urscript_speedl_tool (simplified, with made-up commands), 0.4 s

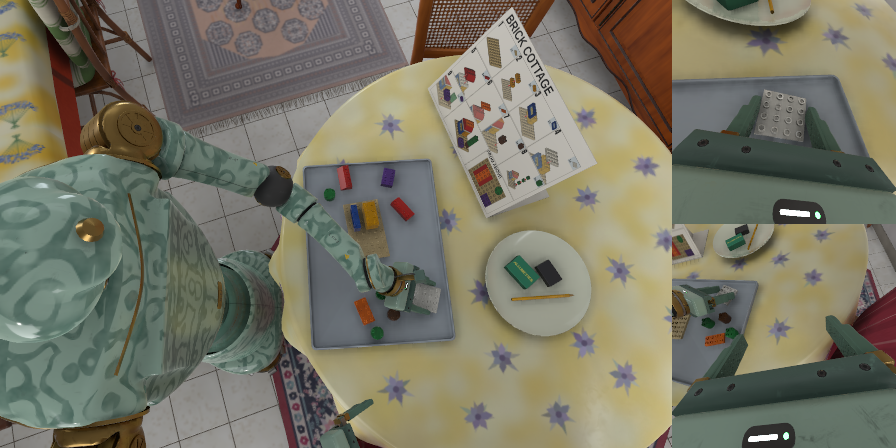R 93 873 -209, 70 64 30, 40 0 -92, 110. L 239 1016 72, 76 61 -21, -26 -1 -97, 63. Base. Camera 1039, 1 97 25, 100 -1 0

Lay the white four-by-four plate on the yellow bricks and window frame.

right: speedl(in_tool([0.000, 0.000, 0.000, 0.00, 0.00, 0.00]), a=5)
right: rq_move(0)
left: speedl(in_tool([-0.001, -0.001, -0.004, 0.01, -0.01, -0.01]), a=5)
left: rq_move(133)
set_base([0.000, 0.000, 0.000])
